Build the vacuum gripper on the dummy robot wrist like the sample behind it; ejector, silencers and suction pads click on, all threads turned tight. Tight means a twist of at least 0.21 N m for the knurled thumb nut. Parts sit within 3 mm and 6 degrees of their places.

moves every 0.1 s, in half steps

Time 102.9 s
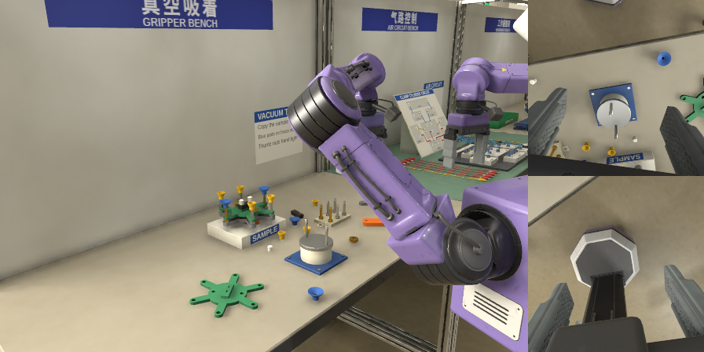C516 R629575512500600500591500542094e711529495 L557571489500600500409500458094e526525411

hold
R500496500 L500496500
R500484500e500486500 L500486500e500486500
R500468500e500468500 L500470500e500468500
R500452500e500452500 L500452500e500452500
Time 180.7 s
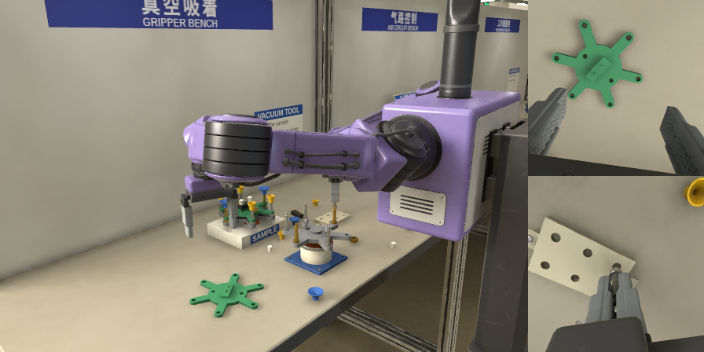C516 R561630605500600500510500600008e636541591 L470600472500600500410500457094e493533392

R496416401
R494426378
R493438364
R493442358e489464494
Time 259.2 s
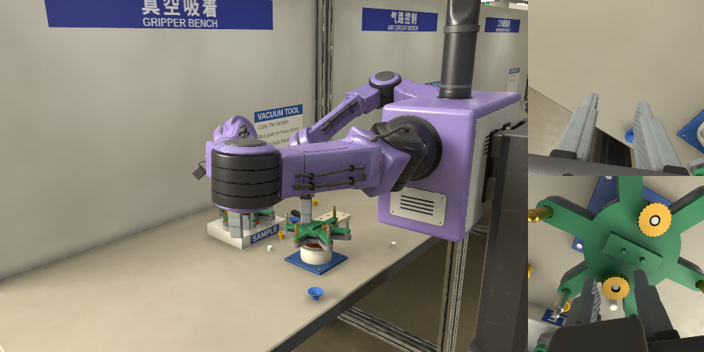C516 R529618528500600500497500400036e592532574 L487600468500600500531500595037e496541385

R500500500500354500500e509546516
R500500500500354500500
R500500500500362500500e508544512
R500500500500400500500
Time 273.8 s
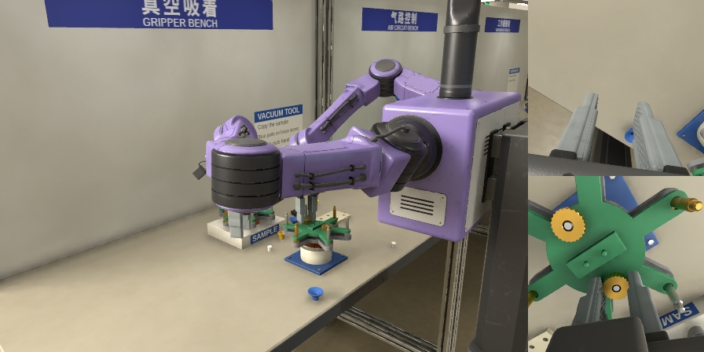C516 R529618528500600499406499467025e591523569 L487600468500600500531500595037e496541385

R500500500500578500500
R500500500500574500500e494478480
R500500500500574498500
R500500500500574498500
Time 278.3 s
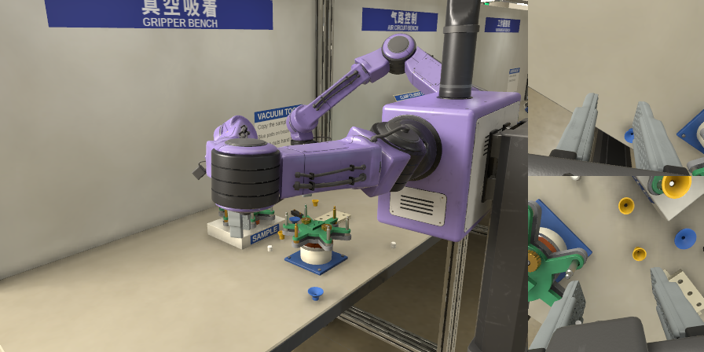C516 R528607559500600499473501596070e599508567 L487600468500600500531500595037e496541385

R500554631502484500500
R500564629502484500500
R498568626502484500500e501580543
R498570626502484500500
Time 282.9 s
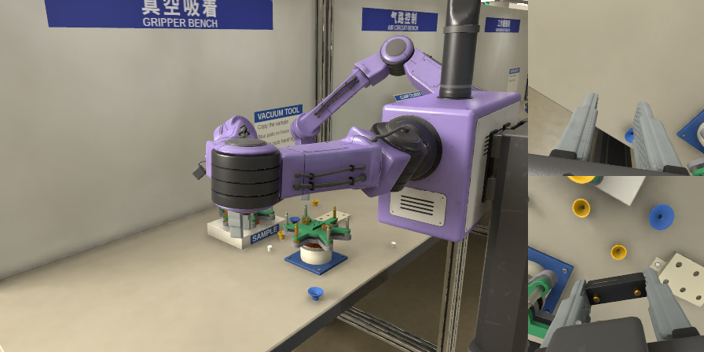C516 R531612564499600500514500599055e599506565 L487600468500600500531500595037e496541385

R513454380498550500500e494438429
R511474376500550500500e487448426
R512492372500550500500
R514502372500550500500
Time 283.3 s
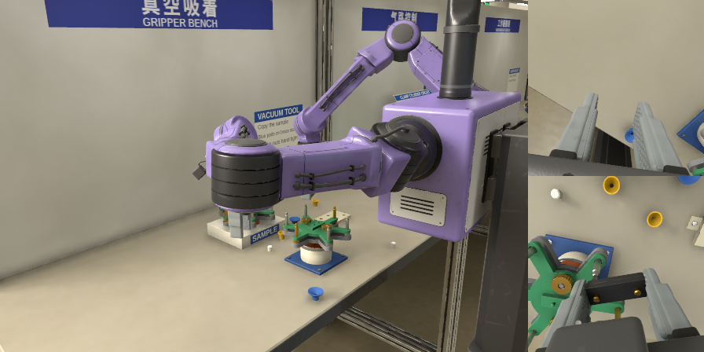C516 R533606545500600500541500591055e597497553 L487600468500600500531500595037e496541385

R514516374498550500500
R512528384498548500500
R510540410498542500500
R506546440500532500500
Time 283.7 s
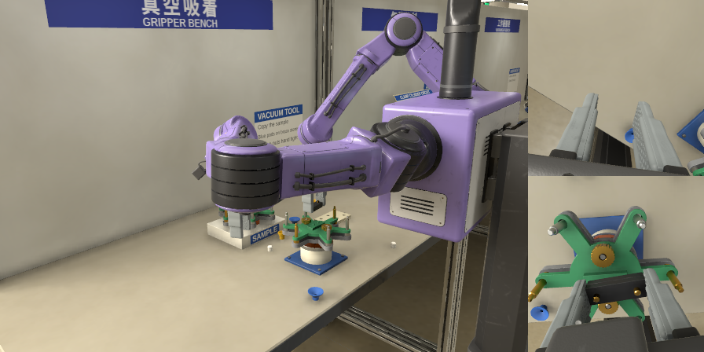C516 R535610526500600500563500577055e591494539 L487600468500600500531500595037e496541385

R505536468500520500500
hold
hold
hold
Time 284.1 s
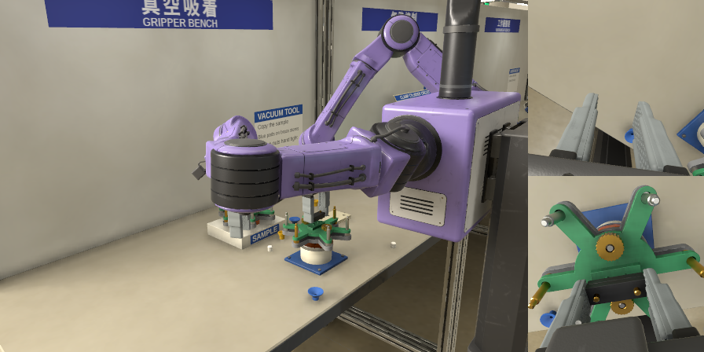C516 R535614522500600500570500572055e588495535 L487600468500600500531500595037e496541385

hold
hold
R500508500
R500516500
R500524500
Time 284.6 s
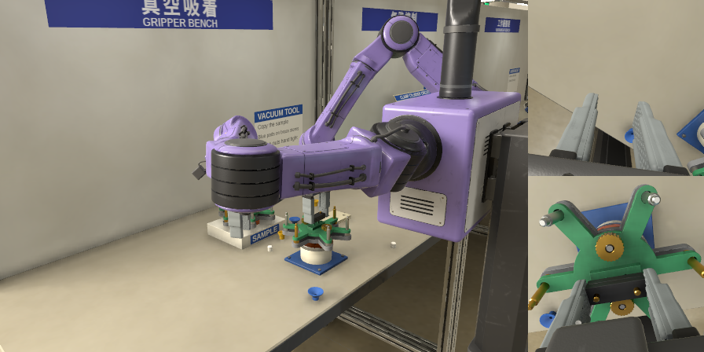C516 R535615522500600500570500572055e588496535 L487600468500600500531500595037e496541385

R500526500
R500528502
R500528500
R500524500
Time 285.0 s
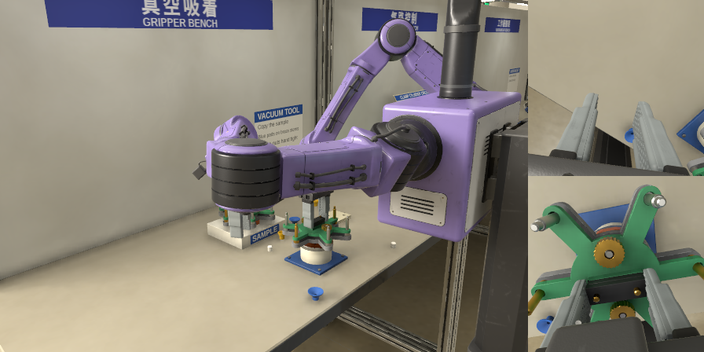C516 R535618522500600500570500572055e586497534 L487600468500600500531500595037e496541385

R500522500
R500510500
R500498500
R500496500
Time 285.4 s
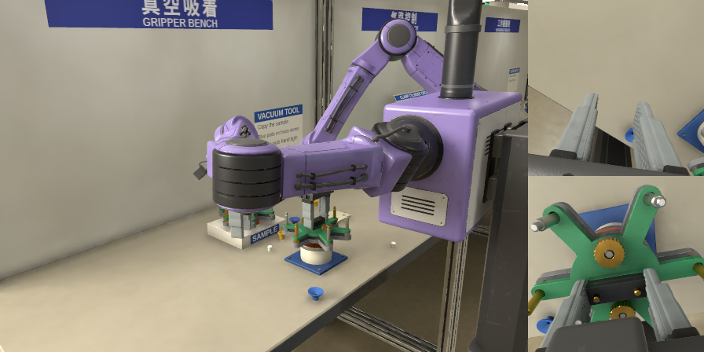C516 R535618522500600500570500572055e586498534 L487600468500600500531500595037e496541385

hold
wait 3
R500500500
hold
hold
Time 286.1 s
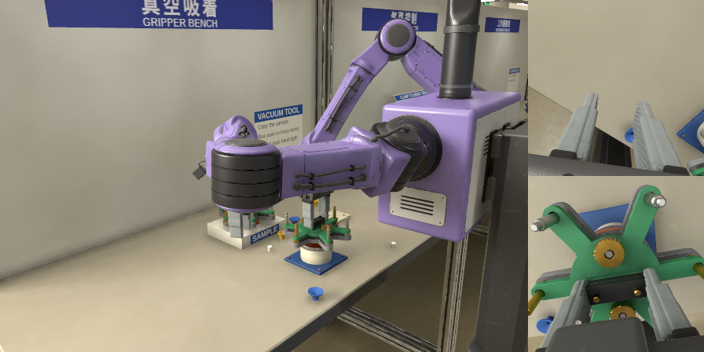C516 R535618522500600500570500572055e586497534 L487600468500600500531500595037e496541385

hold
R500500500500500500510
hold
R500498500
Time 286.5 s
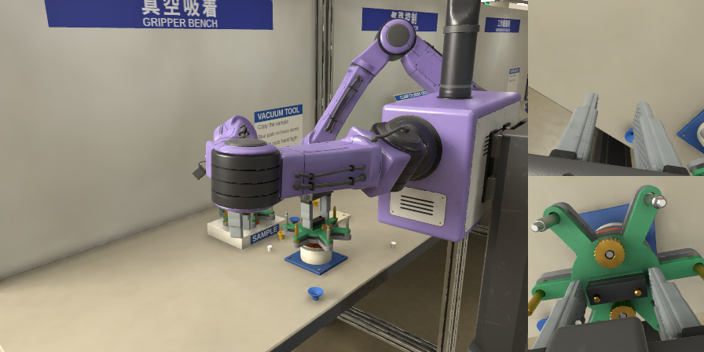C516 R535618522500600500570500572065e586497534 L487600468500600500531500595037e496541385

R502480500
R500456500
R477440512498504500500
R448436526498508500500
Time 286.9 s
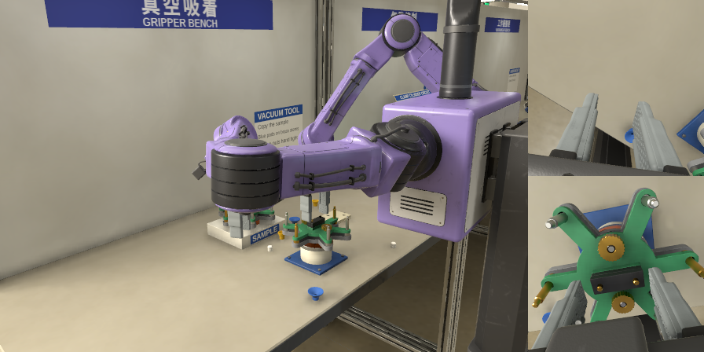C516 R534612523500600500570500571065e589495535 L487600468500600500531500595037e496541385

R415452544500514500500
R393474555500516500500
R386510558500518500500e445570519
R391546553500520500500e436594532
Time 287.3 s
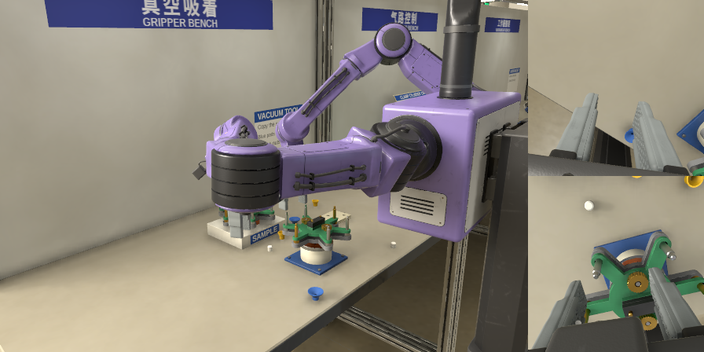C516 R518608531500600500576500565065e585500538 L487600468500600500531500595037e496541385

R411582545500520500500e436614542
R429608536502522502464e442624541
R447622530502520502500e450626533
R457626522502520502500e460626524
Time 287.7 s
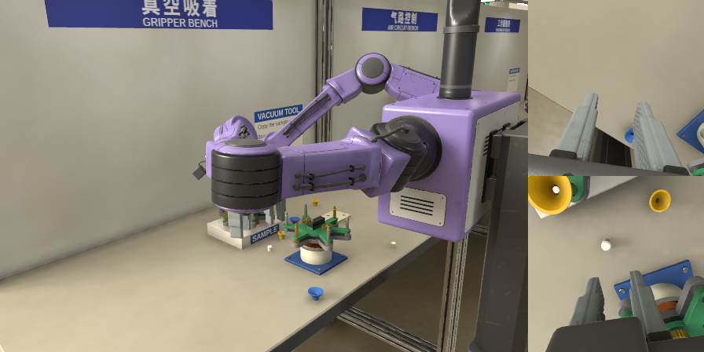C516 R506624537501600500583500555029e575519544 L487600468500600500531500595037e496541385

R469612514500516502500
R480592508500514502500
R491560504e489554504
Re497528505
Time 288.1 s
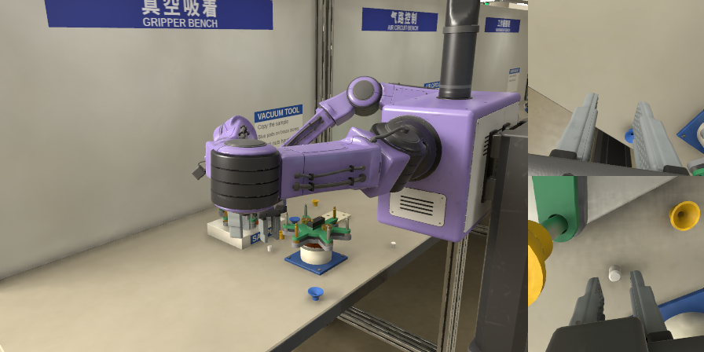C516 R503637538501600499587500550029e571534545 L487600468500600500531500595037e496541385

R500512500
hold
hold
hold
R500516498
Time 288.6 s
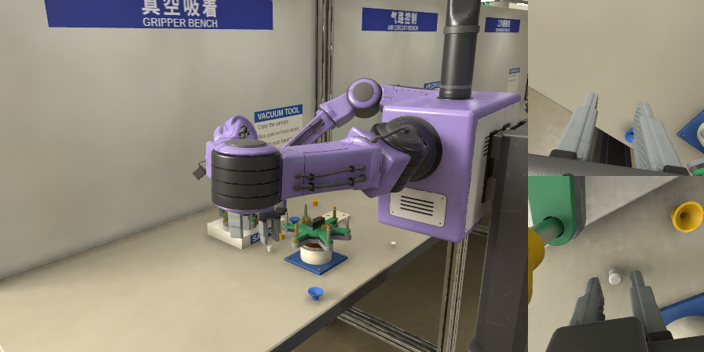C516 R503639538500600499587500549029e571535546 L487600468500600500531500595037e496541385

R500532498e496526499
R501540496e497536504
R500534500e497534505
R500522500502500500500e499522504
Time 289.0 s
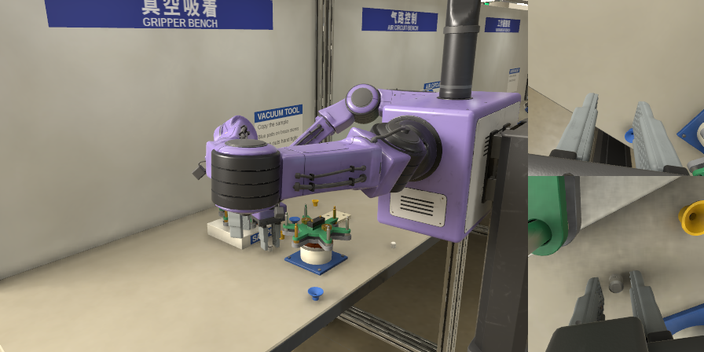C516 R503644538500600499587500549029e570540546 L487600468500600500531500595037e496541385

hold
hold
R500500500500500500471
R500500500
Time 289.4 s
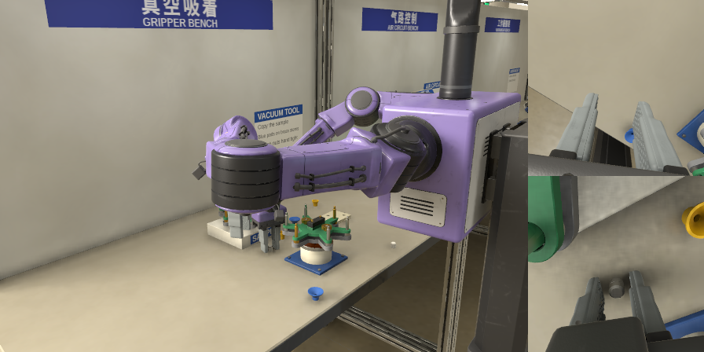C516 R503645538500600500587500549015e570541547 L487600468500600500531500595037e496541385

hold
hold
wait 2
R500480500
R502456498
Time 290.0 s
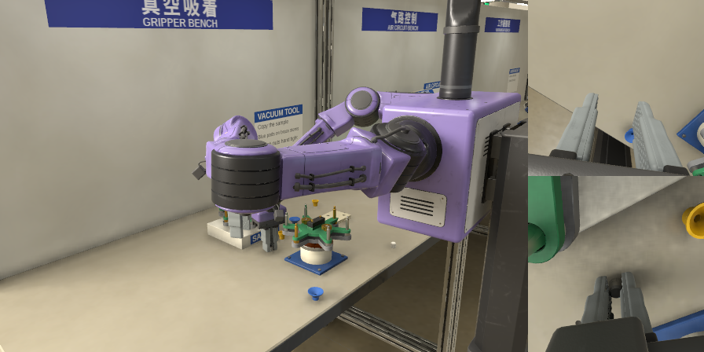C516 R503645538500600500587500549014e570541547 L487600468500600500531500595037e496541385

R505422497
R509398494
R519380488e528406512
R526372483e536400512
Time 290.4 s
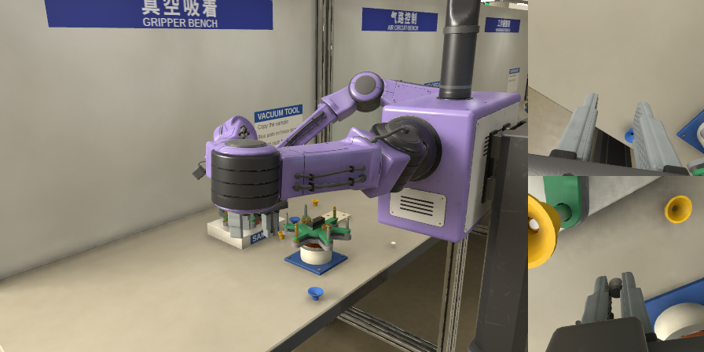C516 R504631537499600500587500549014e573529548 L487600468500600500531500595037e496541385

R533370478e543400509
R538372475e548402504
R550382467e553404501
R564398458
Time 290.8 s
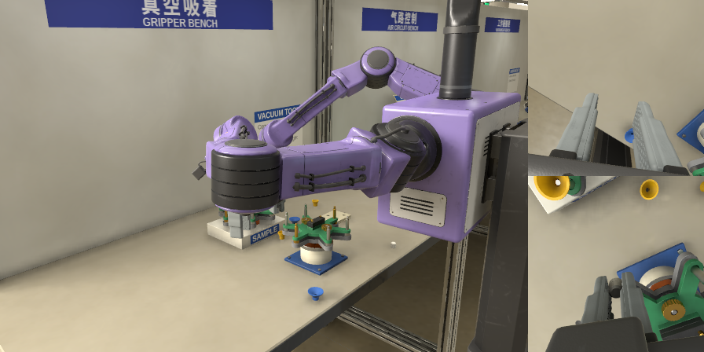C516 R509611534499600500587501549014e580513549 L487600468501600500531500595037e496541385

R583432446
R599466437
R604502434e540444484
R595526438e526462483
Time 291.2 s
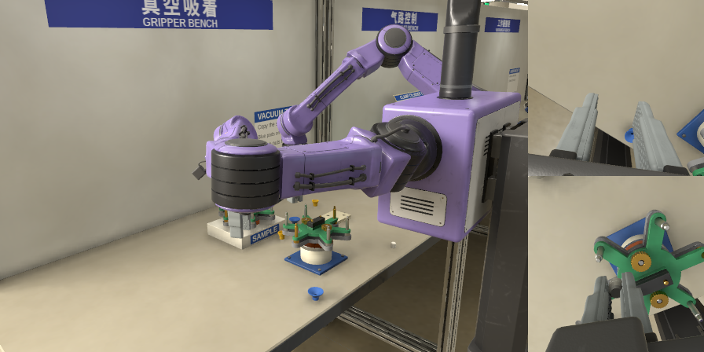C516 R523603525499600500587500549014e589500547 L487600468500600500531500595037e496541385

R569544455e507486487
R542548474
R518538490
hold
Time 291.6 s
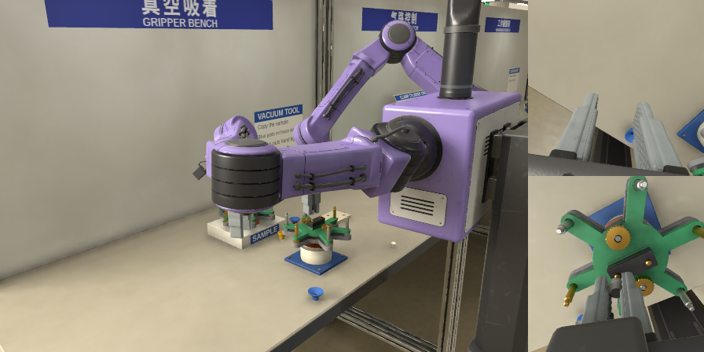C516 R532609519500600500587500549014e589499545 L487600468500600500531500595037e496541385

R502508498
hold
hold
hold
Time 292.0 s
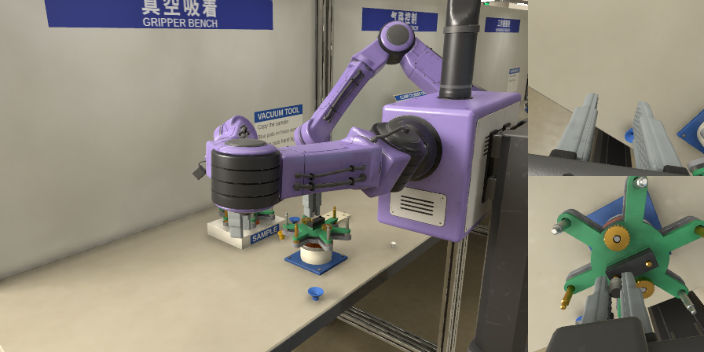C516 R532610519500600500587500549014e589499545 L487600468500600500531500595037e496541385

R500506500
R500514498
R500520498
R500522498
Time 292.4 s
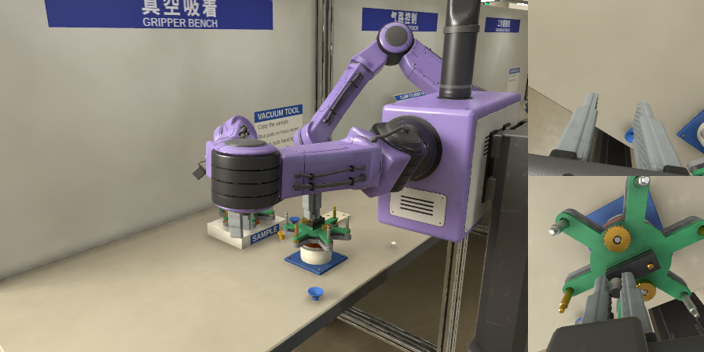C516 R532612519500600500587500549014e588500544 L487600468500600500531500595037e496541385

R502522500
R502522500
R502524500
R500514500
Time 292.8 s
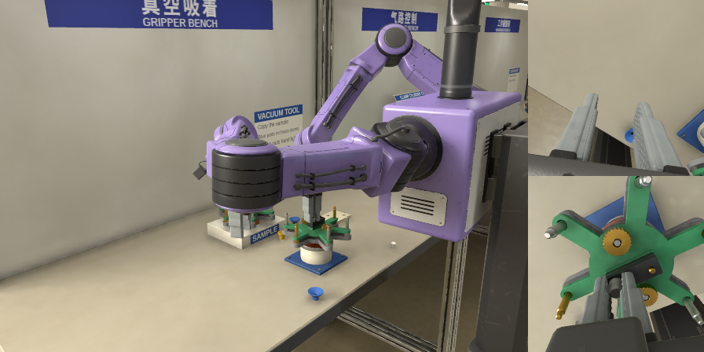C516 R532614519500600500587500549014e587501544 L487600468500600500531500595037e496541385

R500504500
R500498500
R500496500
hold
hold
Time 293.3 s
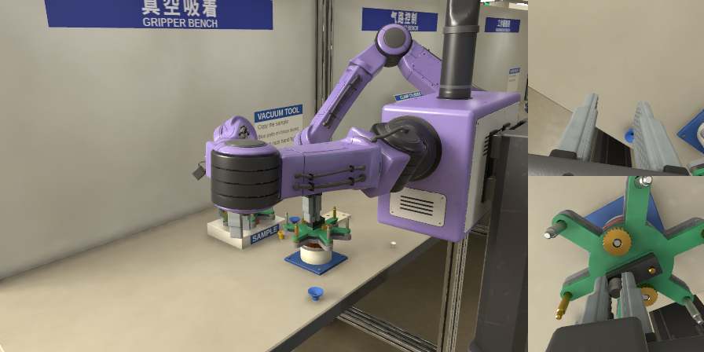C516 R532614519500600500587500549014e587501544 L487600468500600500531500595037e496541385

hold
R500496500500500500510
hold
hold
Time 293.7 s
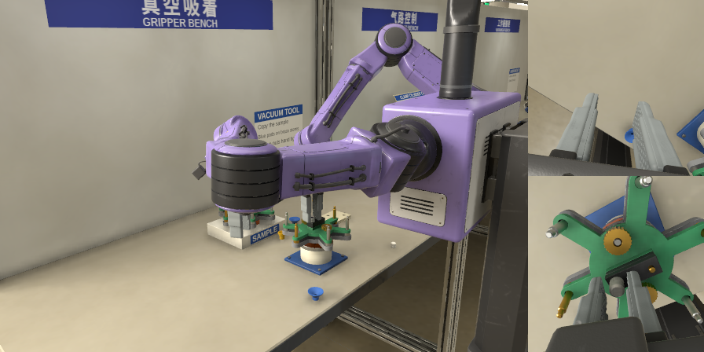C516 R532614519500600500587500549024e587501544 L487600468500600500531500595037e496541385

hold
hold
Le498512500
hold
Le498520498
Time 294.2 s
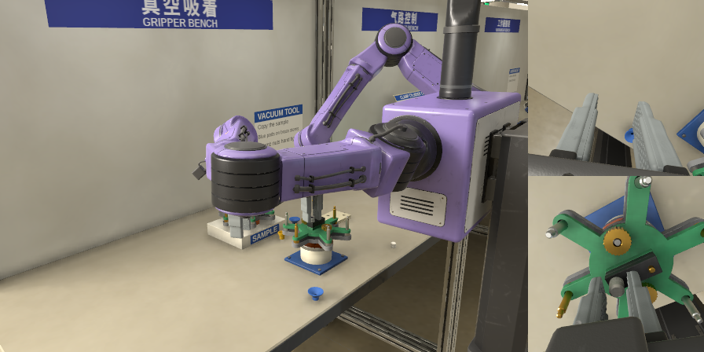C516 R532614519500600500587500549024e587501544 L487600468500600500531500595037e496542385

hold
Re500502500 Le500522500
hold
Re498500500 Le500522500
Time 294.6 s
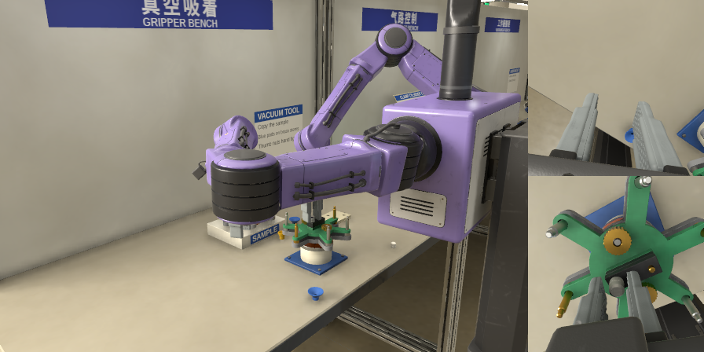C516 R532614519500600500587500549024e587501544 L487600468500600500531500595037e496545385

L502500500500500500492
R502484500 L514502509500494500500
R502460500 L534504523500488500500
R520436512e543464517 L564506544500476500500e475510540
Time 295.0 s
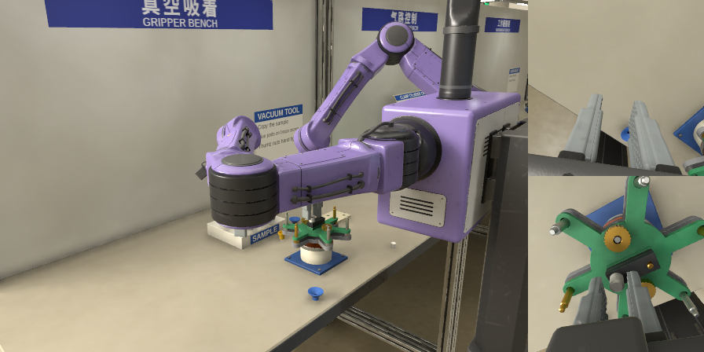C516 R532611519500600500587500549024e588500544 L489600470501600500528500596029e495547386

R545426532e569454533 L594508560500466500500e465512560
R573438554500498500500e589452545 L614508572500460500500
R597462573e600458551 L622508580500456500500
R611484584500496500500e605468554 L626510581500454500500
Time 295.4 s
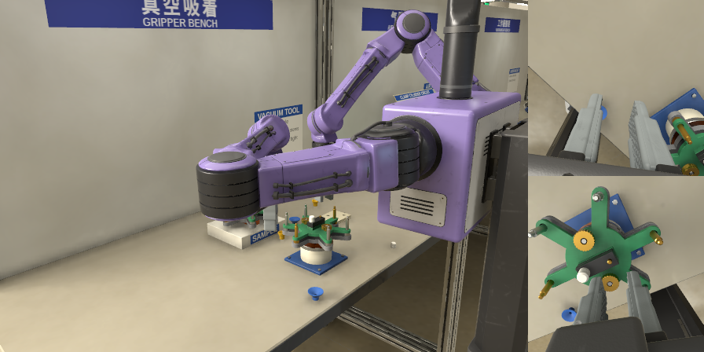C516 R543601527500600500587500550024e600492550 L507602481500600500507500600029e489549397

R619494588e611474556 L626510581500452500500
R621498588e616482552 L626510581500452500500
R623500587500498498500e621488547 L626510581500452500500
R613500595500496498500e623500546 L626510581500454500500
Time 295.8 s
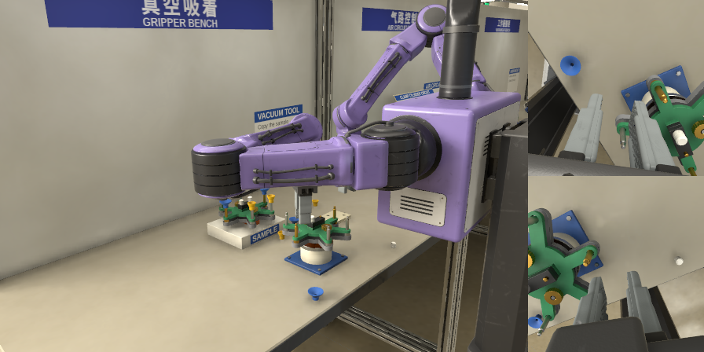C516 R562601541499600500586501551024e619489559 L526603494500600499481501598029e484548420

R601500605e621510545 L628510582502454498500
R591500615500496498500e622520544 L626512581502454498500
R588500620e621528537 L626512581502452498500
R590500619500496498500e623534527 L624514581500452500500
